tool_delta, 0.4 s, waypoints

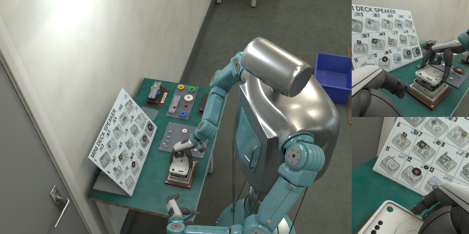R -65 1489 1032, -9 94 -33, -96 0 27, 55, tips 15 -1 125, 15 93 127, 6 45 62. L -39 1429 786, 53 67 52, 70 0 -71, 96, tips 15 12 123, 21 -106 124, 4 -106 125. Base. Camera 2367, -4 75 66, 100 6 0

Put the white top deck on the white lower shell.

R497500506499498501485t500513501i501489501m500500500 L500500500 B500500500
